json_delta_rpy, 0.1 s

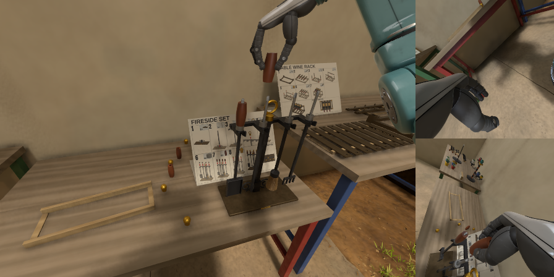R 631 -285 1143, 1 -1 -100, 66 75 -1, 20, tips 16 28 124, 21 62 125, 4 64 125. L 95 420 483, 0 0 -100, -100 0 0, 49, tips 15 -15 124, 21 -79 126, 4 -79 125. Base. Head -15 31. Camera 242 -24 1199, 83 -23 -51, -26 -96 0

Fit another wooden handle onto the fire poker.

{"right": {"position": {"x": 0.8, "y": -2.3, "z": -7.7}, "grip": 0.05}}
